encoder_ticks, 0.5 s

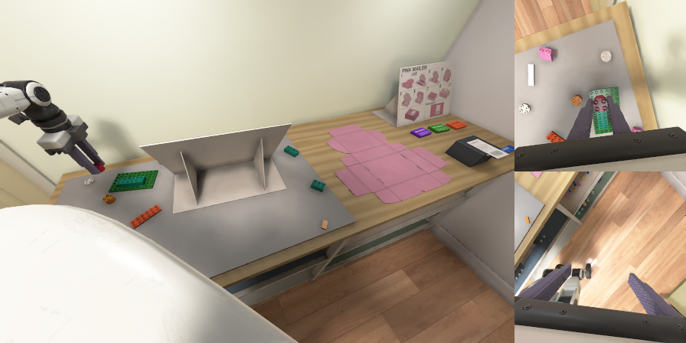R joints 116 79 -87 120 -71 111 -126, 331 -360 307, 0 0 -100, -16 -99 0, 128. L joints 74 100 -87 63 98 -77 -88, 253 755 118, 4 4 -100, 77 63 6, 30. Torso joints 393. Base. Head 30 46. Camera 140 40 563, 60 35 -72, 50 -87 0
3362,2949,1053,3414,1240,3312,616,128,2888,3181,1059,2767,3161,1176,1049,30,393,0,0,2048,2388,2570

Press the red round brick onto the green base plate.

3362,2948,1053,3415,1240,3313,616,128,2840,3111,984,2684,3242,1239,998,0,393,0,0,2048,2387,2570
